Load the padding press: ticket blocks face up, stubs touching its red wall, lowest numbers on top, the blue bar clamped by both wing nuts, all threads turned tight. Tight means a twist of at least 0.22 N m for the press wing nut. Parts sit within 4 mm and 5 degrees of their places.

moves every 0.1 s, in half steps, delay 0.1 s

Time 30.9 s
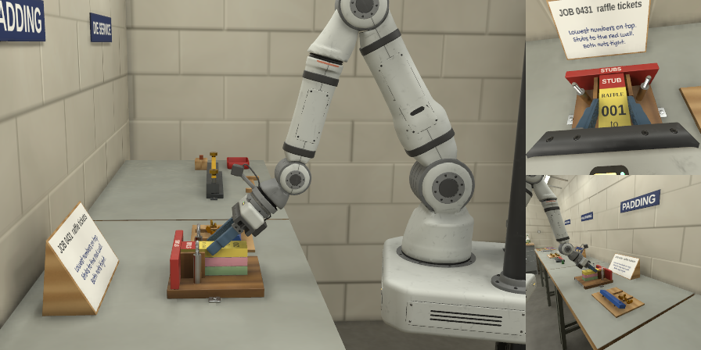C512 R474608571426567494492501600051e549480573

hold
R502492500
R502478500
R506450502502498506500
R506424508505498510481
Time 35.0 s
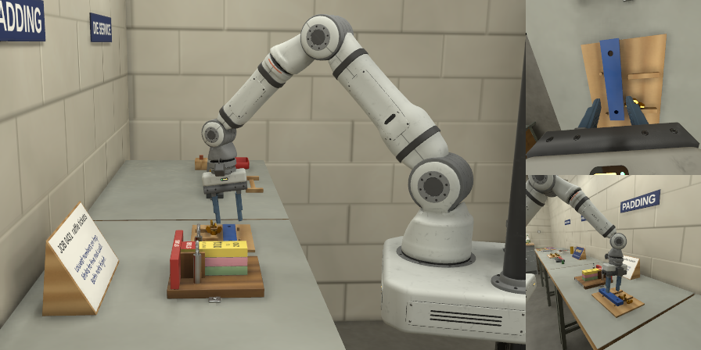C512 R481615643511599500401511493045e536495607

hold
hold
R502502494498500506500
R503502486499500510500
R503508482499500514500
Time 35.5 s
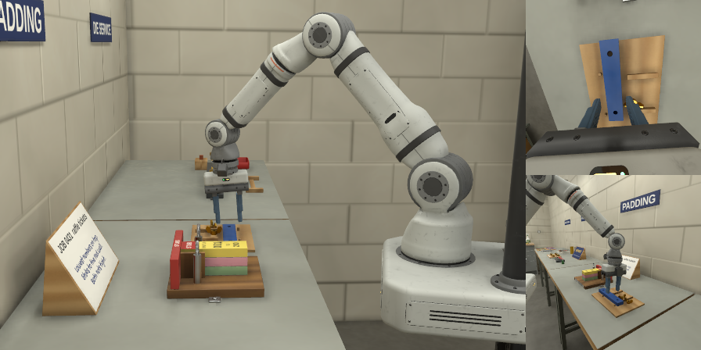C512 R481615643507600500401507492045e537495607

R501514484499500512500
R501530490498500508500
R500540496
R500536498
R500522500500500500460
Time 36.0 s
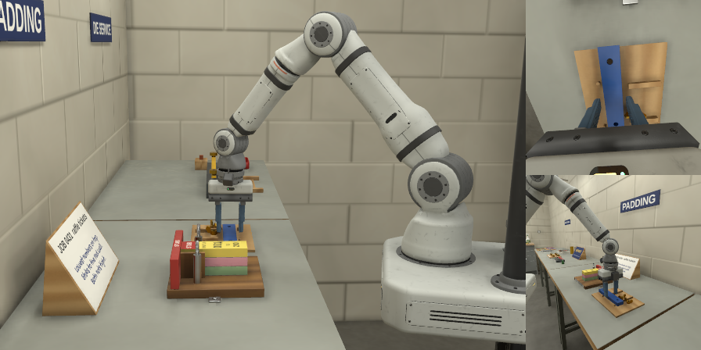C512 R481622640500600499400500492045e538494607

R500510500500500500460
R500506500500500500460
R500504500500500500465
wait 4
R500494500
R500480500
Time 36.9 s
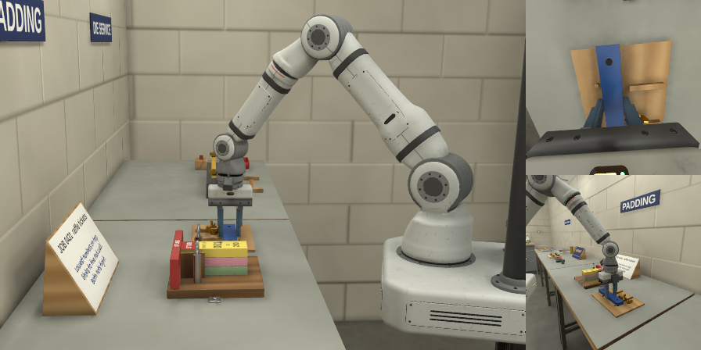C512 R481623640500600499400500492034e536496607

R500452500
R502430496
R499430482
R498444462
R494458432
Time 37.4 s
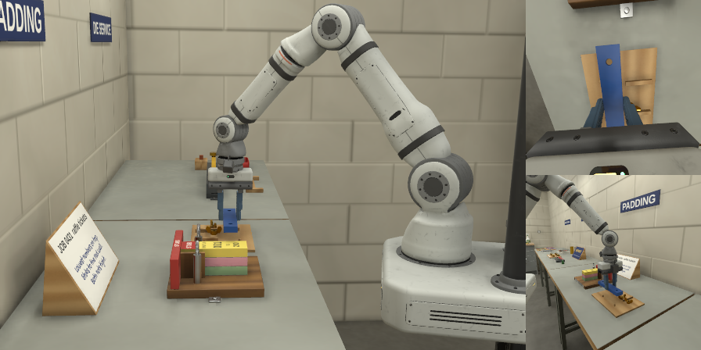C512 R481611638500600499400500492034e542490604

R491464404
R488464385
R487462377
R489460374
R489460372
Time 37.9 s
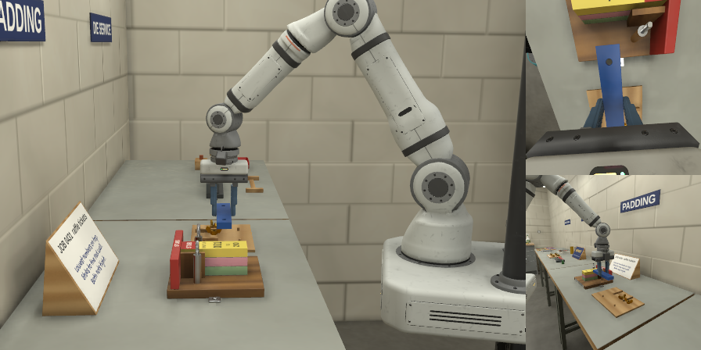C512 R478601612500600500400500492034e547483590

R489460372
R487460375
R490464386
R490470400
R492490430
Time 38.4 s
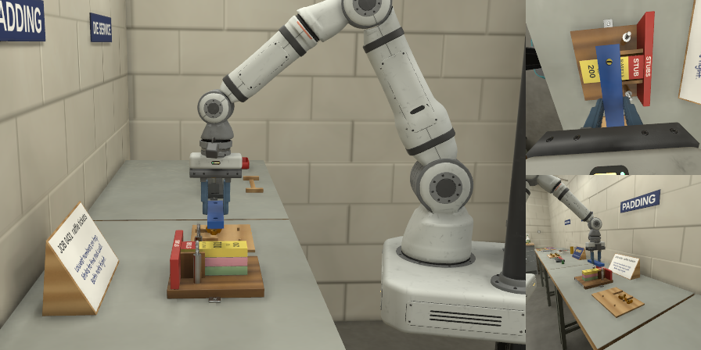C512 R476592581500600500400500492034e552479577

R494510456
R497520482
R500518494
R502510500
R500504500
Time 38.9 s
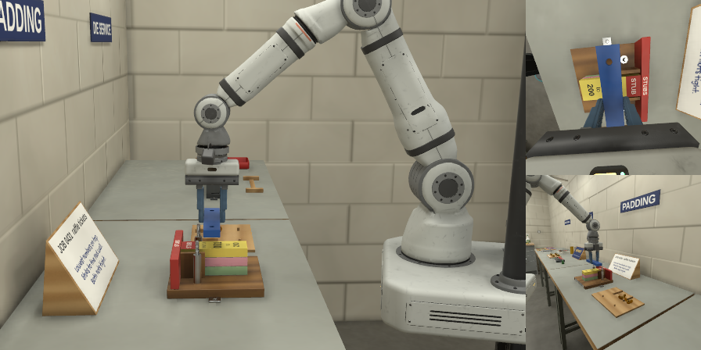C512 R475595573500600500400500493034e550479573

hold
hold
hold
R494498500
R488498499
R474498497
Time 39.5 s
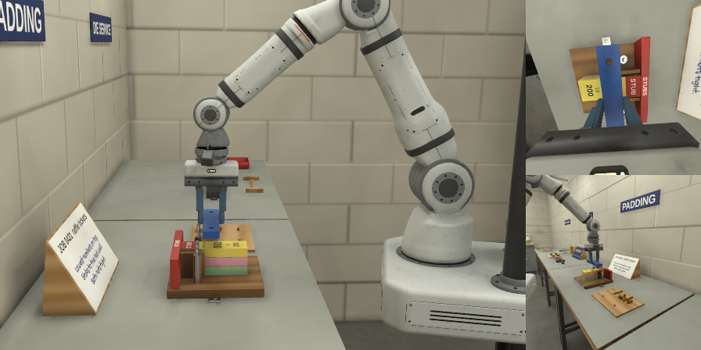C512 R474595573500600500400500493034e550480573

R466498498
R468498498
R480500499
R492506498
R498514500
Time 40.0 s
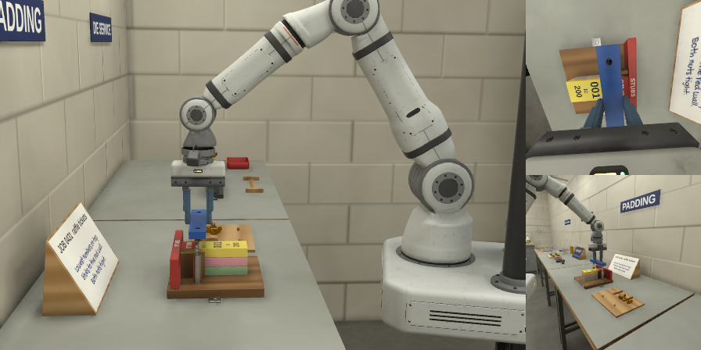C512 R467596573500600500400500492034e545482573

R498524500
R500532500
R500534500
R500532500
R500520500
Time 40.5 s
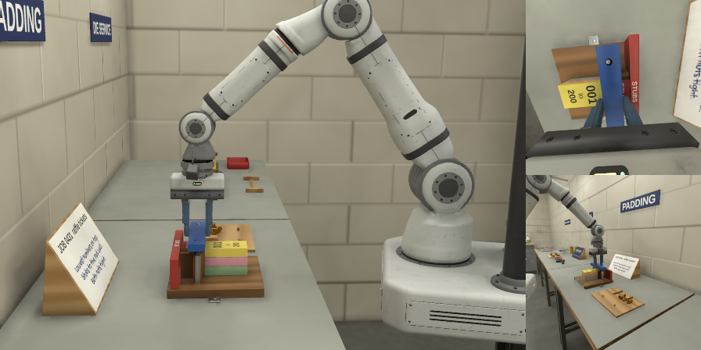C512 R467603573500600500400500492034e541485573

R500512500
hold
hold
hold
R500498500500500500511
hold
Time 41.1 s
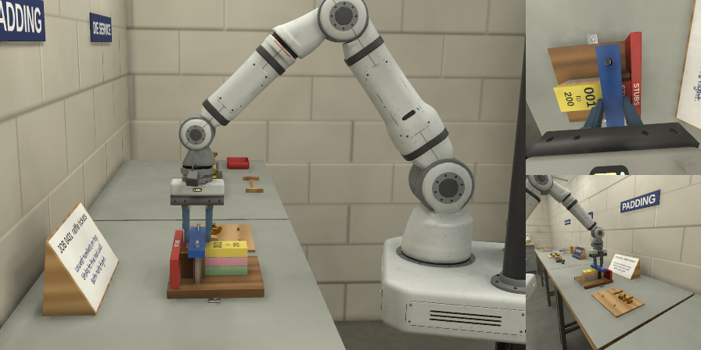C512 R467605573500600500400500492034e539486573

hold
R502498500
R502490500
R500478500500500502500
R498456506500500506500
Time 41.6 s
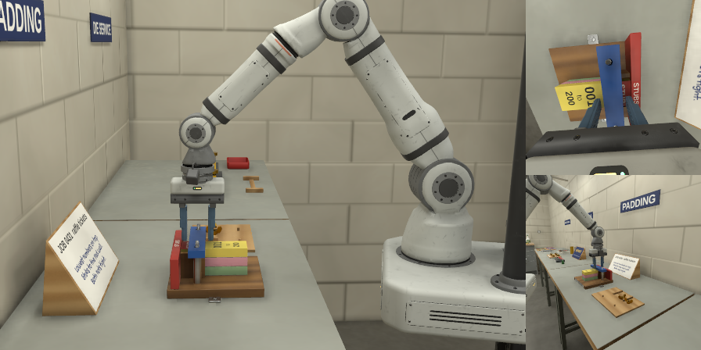C512 R467604573500600500400500492045e540486573

R499440516501502512511
R502450542501504510500
R504476570500504504500
R504506600500506498500
R505522618502508496500
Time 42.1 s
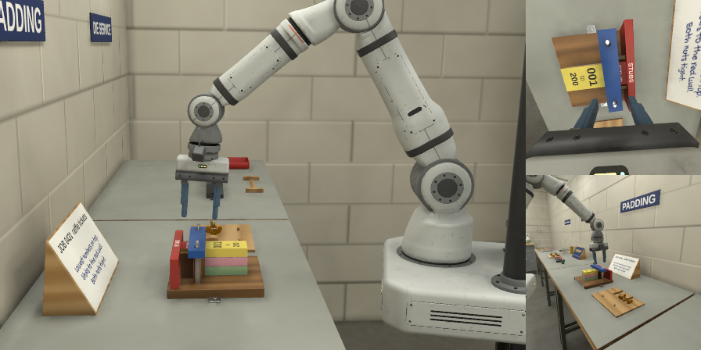C512 R467594583494600500400494495056e547481576

R507528626502508496500
R507530628500508496500
R505530630500508496500
R505530630502506498500
R507530630502506498500
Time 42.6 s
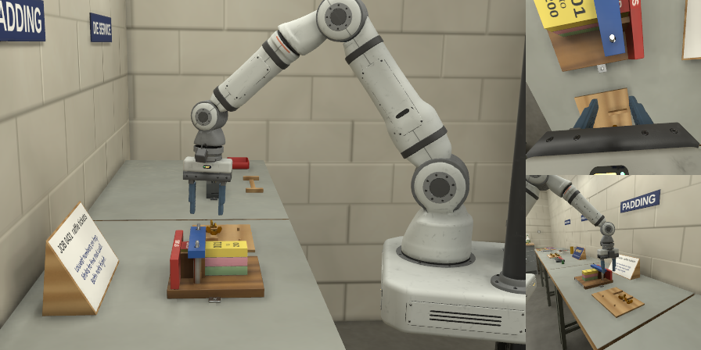C512 R469602615498600500400498502056e542486589

R507530628
R507528618502504500500
R504526600
R504528570502498500500
R502532544
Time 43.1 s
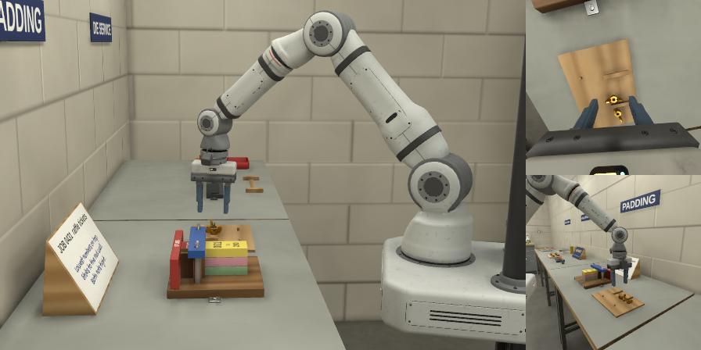C512 R470609644498600501400498505056e537494605

R501530520500498498500
R500522506
R500512500500500498500
hold
hold
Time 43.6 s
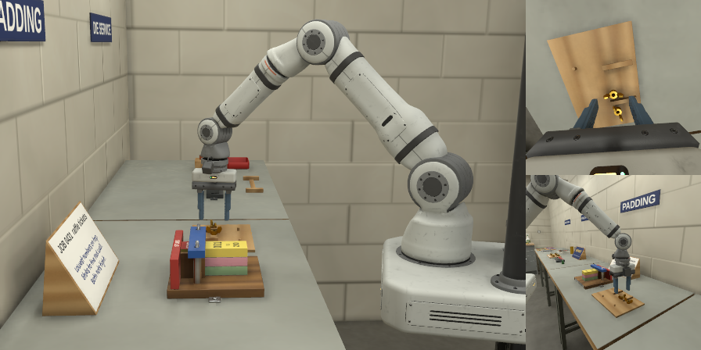C512 R471615648500600500400500504056e534498609

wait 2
R500504498
R500512498
R500526498498498500500
R500536498
R500532500
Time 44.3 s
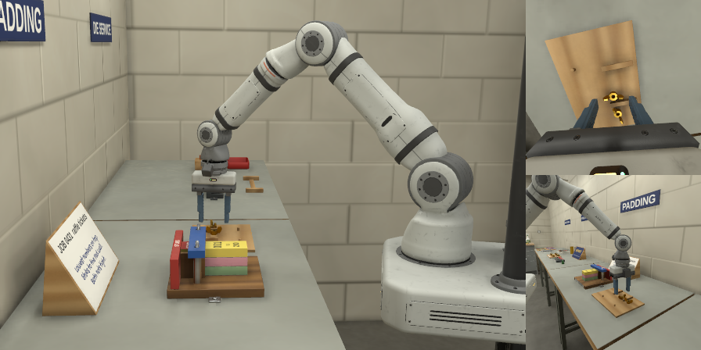C512 R470617648500600500400500503056e533499610

R500520500500500500460
R500506500500500500460
R502500500500500500460
R500498500500500500460
R500498500500500500490
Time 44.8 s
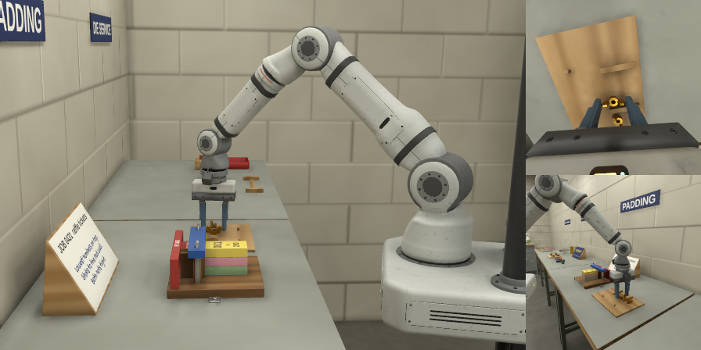C512 R470622648500600499400500503043e532502611

R500500500500500500490
R500500500500500500490
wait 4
R502490500
R502474500
R502442496
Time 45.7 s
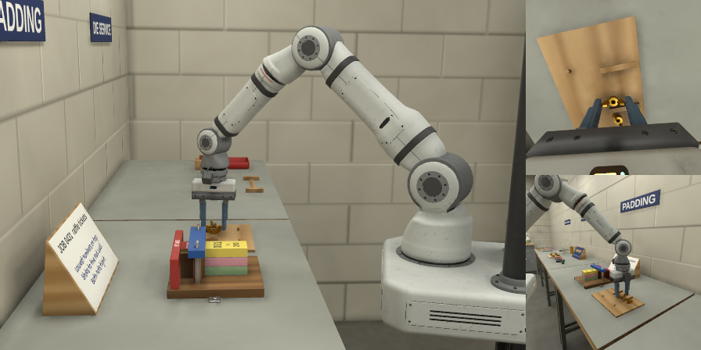C512 R470621648500600499400500503043e532501611

R501414488
R500394464500496500500
R500392436500494500500
R499412404500490498500
R499438380500488498500
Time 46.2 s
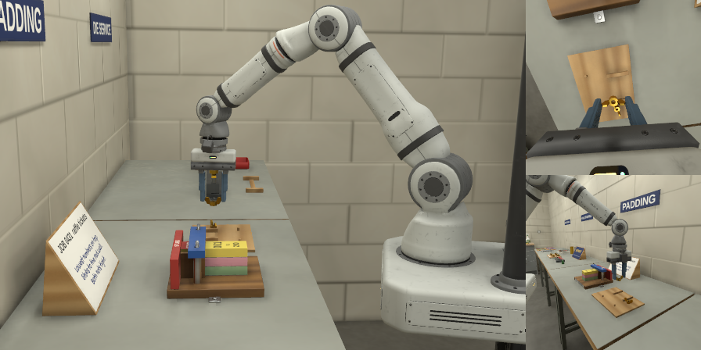C512 R470598639500600500400500500043e540491603

R497466366500486500500
R498480360498486500500
R498488360498486500500
R498488362498486500500
R496488360500486500500
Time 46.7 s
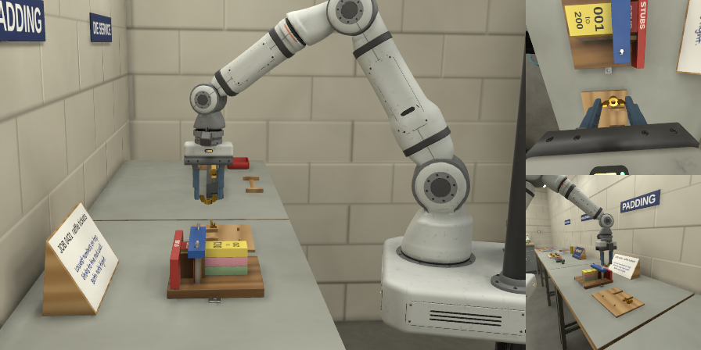C512 R470590605500600500401500488043e547482586

R498488360500486500500
R498488360498486500500
R498488364498488500500
R497488372498488500500
R496492384498488500500
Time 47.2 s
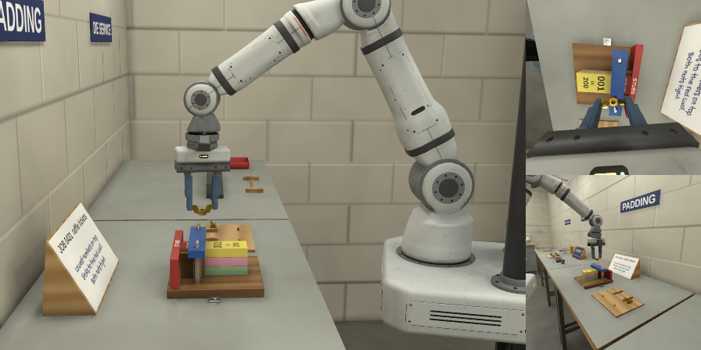C512 R469587570500600501403500476043e550480573

R497506416498490500500
R499518448498492500500
R499524476
R500520492500498500500
R500512500
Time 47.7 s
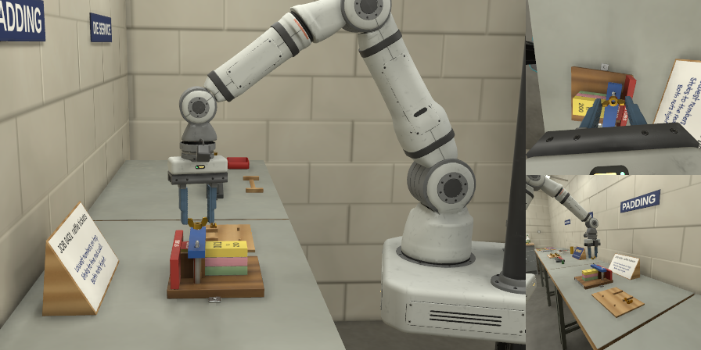C512 R469590554500600500405500469043e548481566

R500506500
R500502500
hold
hold
R500500502
R500502504
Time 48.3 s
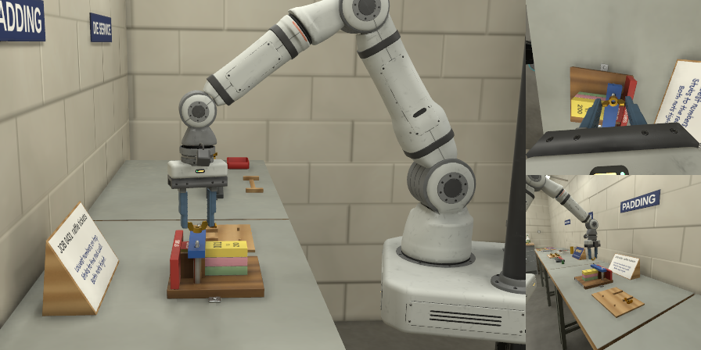C512 R469592554500600500405500469043e547481565

R498508506
R498514504
R500518502
R500520500
R500518500
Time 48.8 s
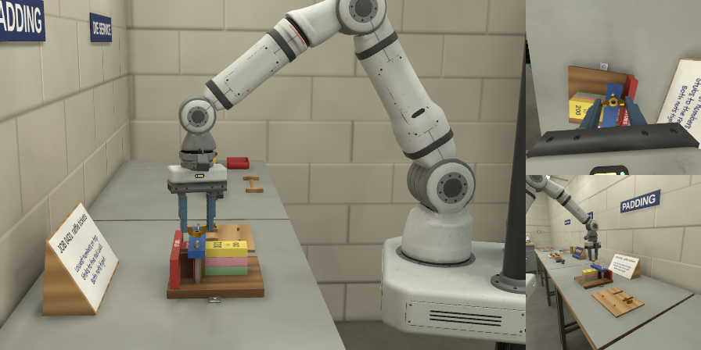C512 R469595555500600500405500469043e546482565

R500516500
R500510500
hold
R500500500
R500500500
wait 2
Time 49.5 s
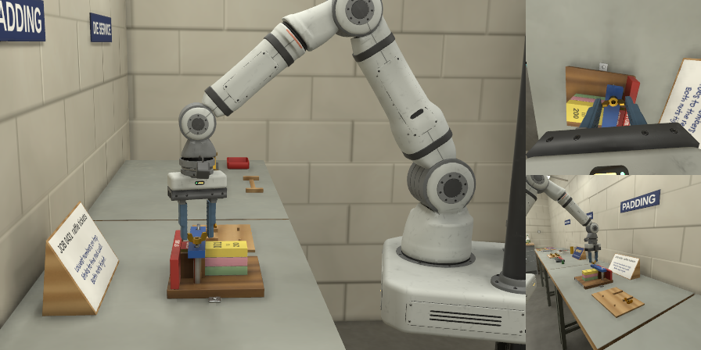C512 R468598555500600500405500469043e544483565

R500506500500516500500
R500510500500536500500
R500508500500566500500
R500502500498590500500
R500502500498606500500
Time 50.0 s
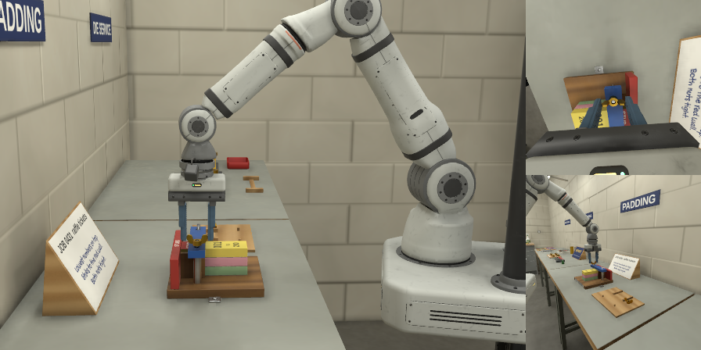C512 R469599555500600500400500501043e543484565

R500502500498602500511
R500502500500568500500
hold
hold
R500500498
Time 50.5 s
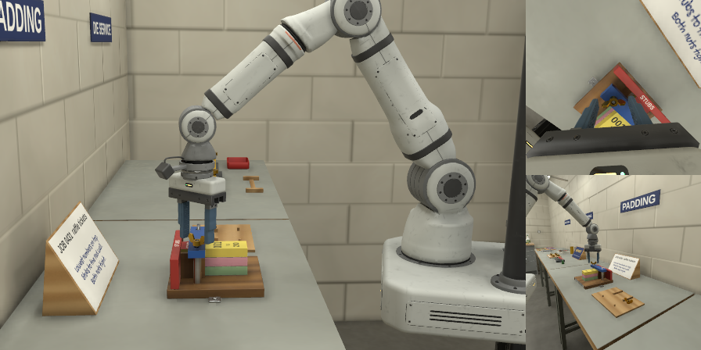C512 R468599555500600500417500556054e543484565

R493498490
R481498483
R459498486
R442498501
R446500531
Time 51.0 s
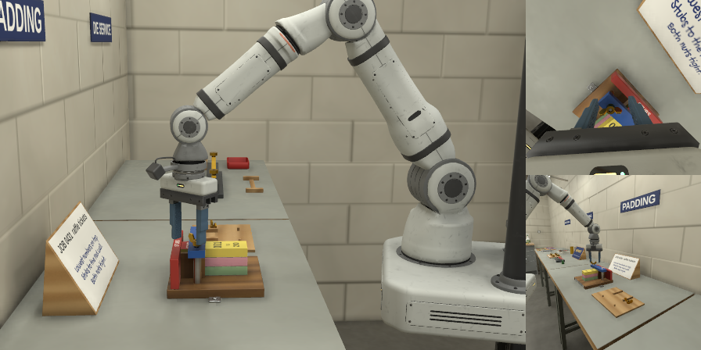C512 R463599552500600500417500556054e540485564

R465500556
R506500566
R541500558
R559500521
R555500481
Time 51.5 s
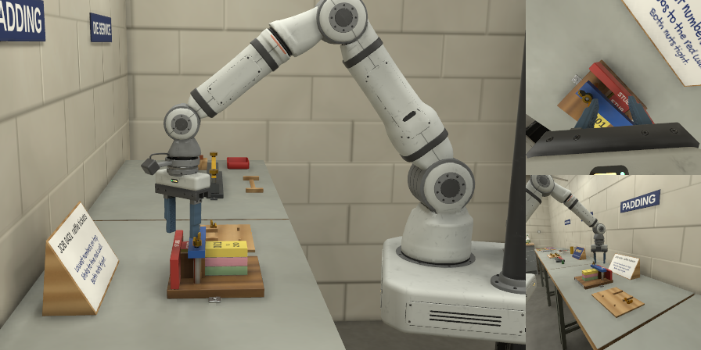C512 R462599565500600500417500556053e538487569

R519500443
R482498433
R450498457
R440500493
R464500540
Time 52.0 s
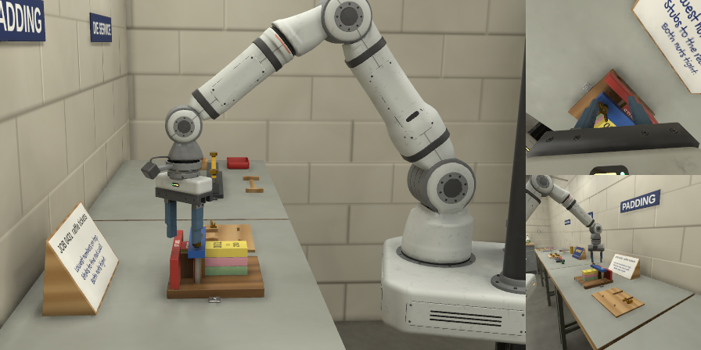C512 R460599554500600501417500556054e539486565

R498500566
R537500558
R560500529
R553500481
R523500445
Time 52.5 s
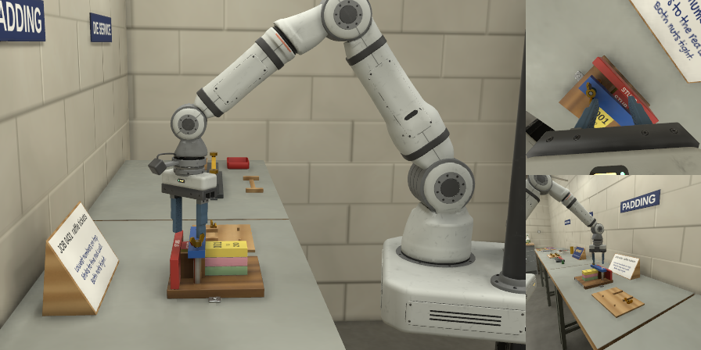C512 R465599564499600500417500556053e540485569

R480500435
R449500451
R442500495
R458500538
R500500564
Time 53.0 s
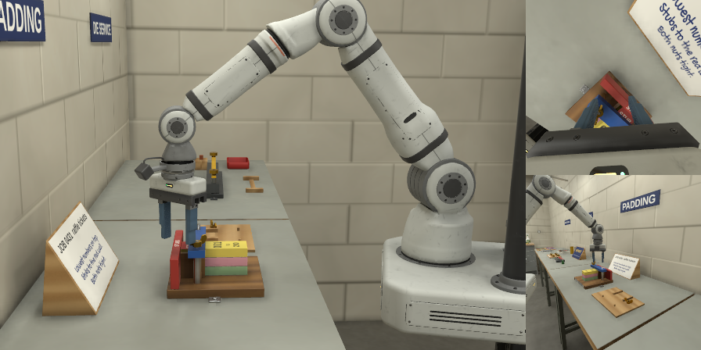C512 R458599556501600500417500556054e537488565

R538500562
R560500527
R555500485
R521500445
R484500433
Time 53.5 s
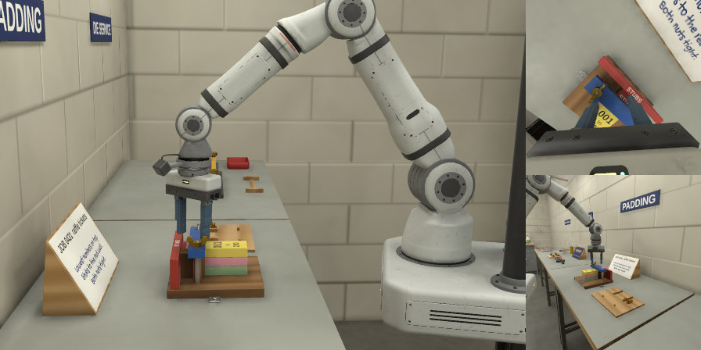C512 R466599562499600500417500556053e542484568

R449500455
R437500489
R460500538
R496500564
R537500558
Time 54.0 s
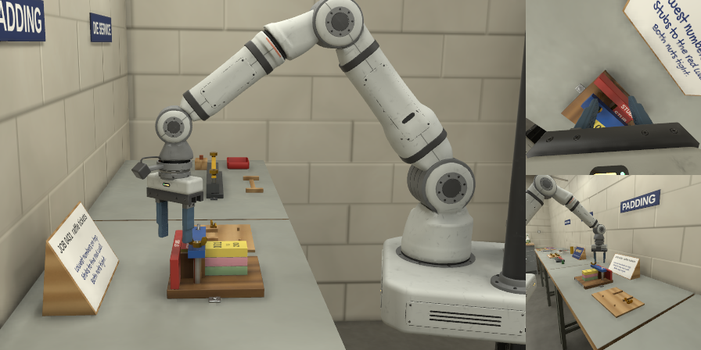C512 R457600559500600500417500556054e535489566

R560500531
R553500485
R525500447
R482500435
R453500445
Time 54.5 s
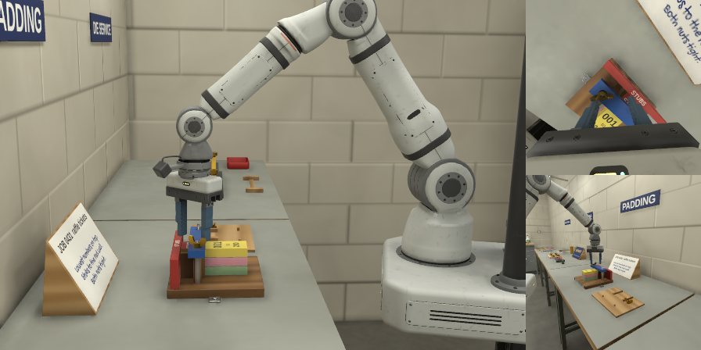C512 R466600558500600500417500556054e542484567

R456500466
R479500487
hold
hold
R514504503
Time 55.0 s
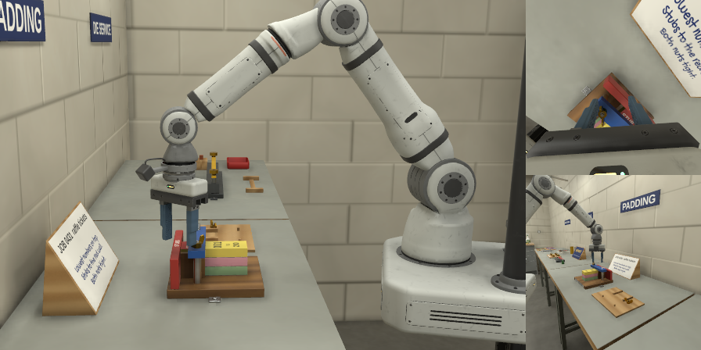C512 R460600553500600500417500556054e537488564

R528508506500500500486
R541508510
R539510510500500500460
R529508508500500500460
R516504505500502500463
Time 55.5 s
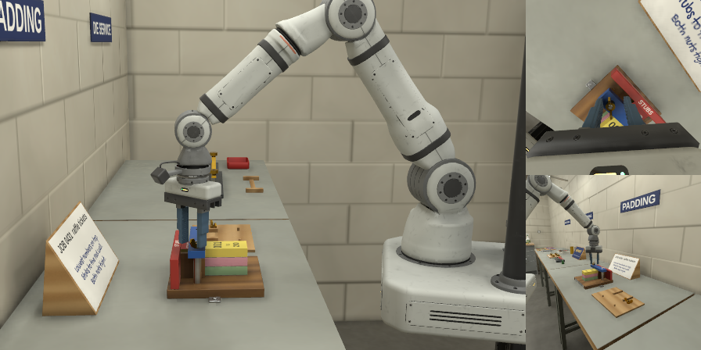C512 R467602555500600500417500556032e541485565

R506500502500512500500
R502500500500528500500
R500500500500556500500
R500500500498582500500
R500500500498596500500
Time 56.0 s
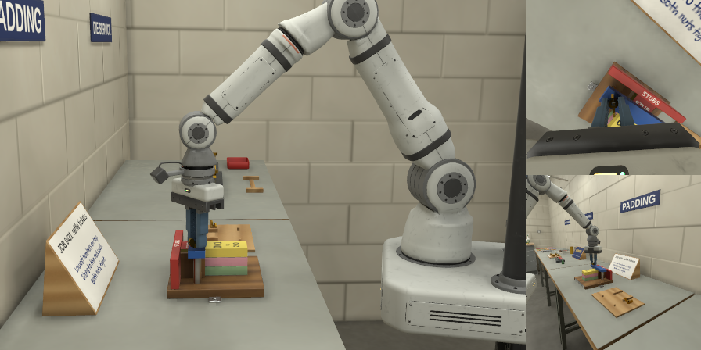C512 R468602555500600500435500576017e542485565

R500500500498600498500
R500500500498600498500
R500500500498600500500
R502500500500600500500
R502500500500598500500
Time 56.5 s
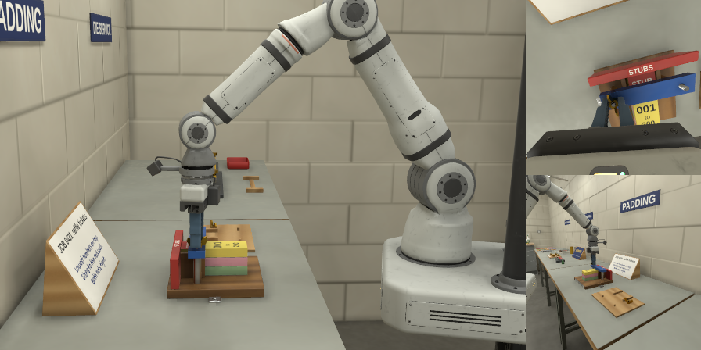C512 R468602555500600500517500599016e542485565

R500500500498600498500
R500498500498596500500
R500498500500576500500
R500498500500554500500
R500500500500478500500
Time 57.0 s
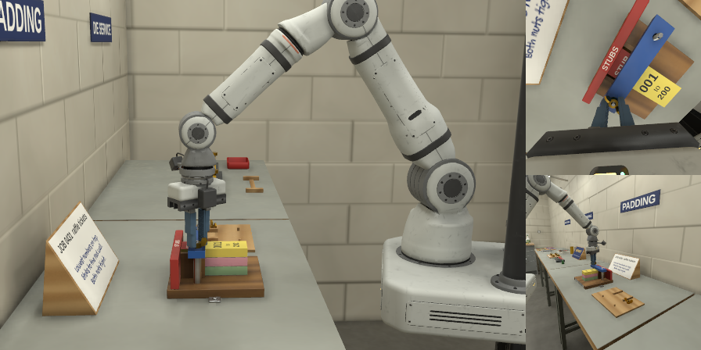C512 R469602555500600500578500562017e542485565

hold
hold
hold
hold
R500498500500500500516
hold
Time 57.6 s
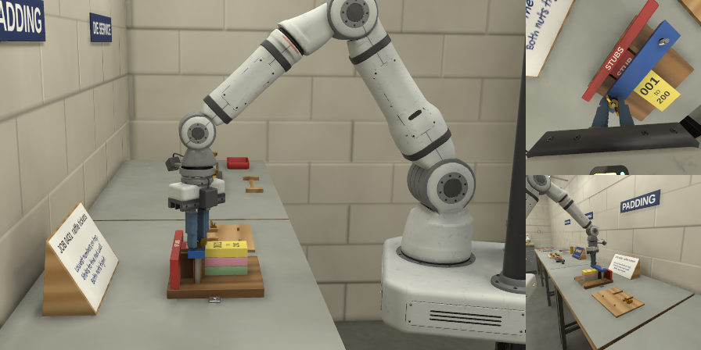C512 R469602555500600500569500572016e542485565

hold
R500496500
R500488500
R500478502498500502500
R500454508498498508500
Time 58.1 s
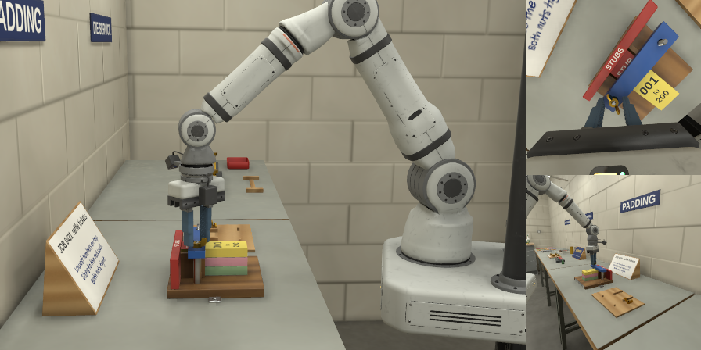C512 R468600555500600500569500572032e542484565

R499438520499494512524
R501446548501486510500
R500474578502478504500
R498502606504472498500
R499514624504466496500
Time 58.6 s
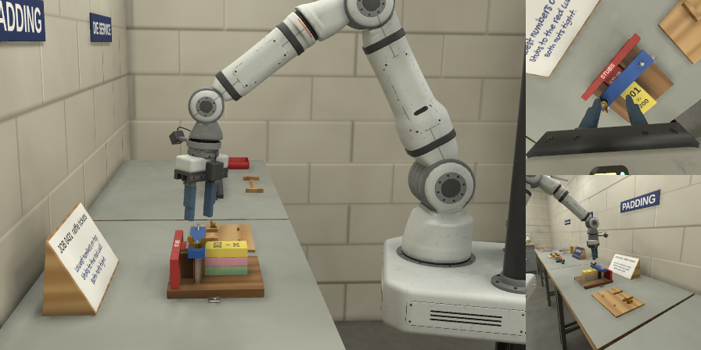C512 R468590567494600499561504579049e550479570

R501520634504464494500
R502520636504464496500
R502520636504462496500
R502520636504462498500
R502520636502460498500
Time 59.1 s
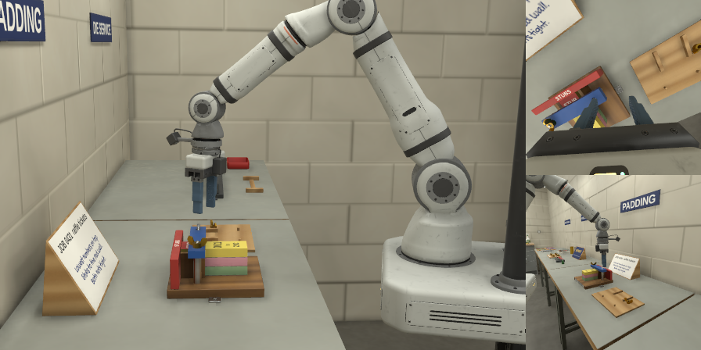C512 R469595600498600500532501595056e546482582

R502520636502460500500
R500520636504458502500
R500520636506458502500
R499520634506458502500
R499522632506456502500
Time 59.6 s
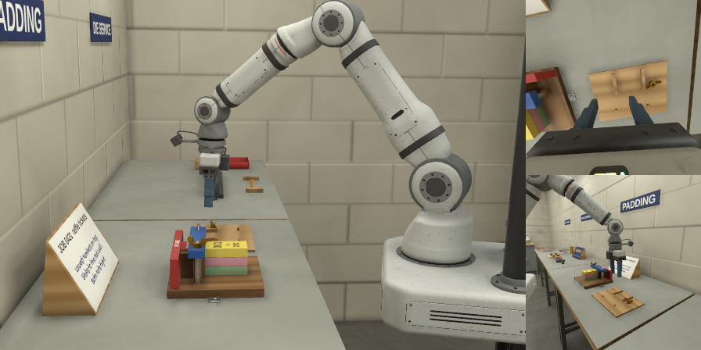C512 R469600635498600501497499600056e541489598

R498528616504456502500
R499538594502456500500
R499552558500464496500
R500558530500474494500
R501546510500486496500
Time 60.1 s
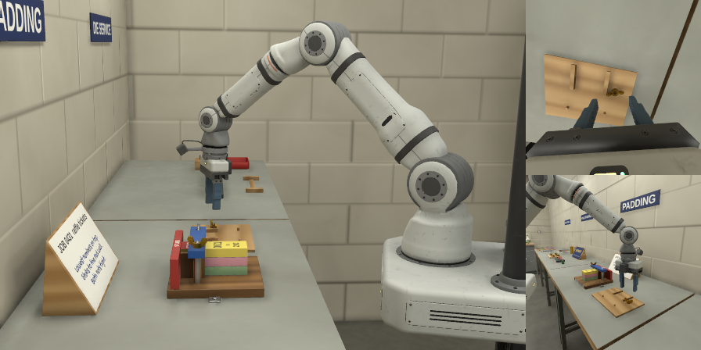C512 R469610659498600500463499593056e536499613

R500526502500494498500
R502510498
hold
hold
hold
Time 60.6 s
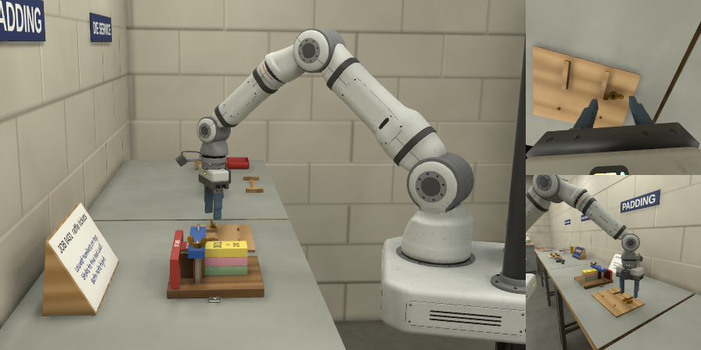C512 R469615659500600500459500591056e533503615

R500500500
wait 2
R500504500
R500510500500502498500
R502524500
R502532502500502500500
R502530500
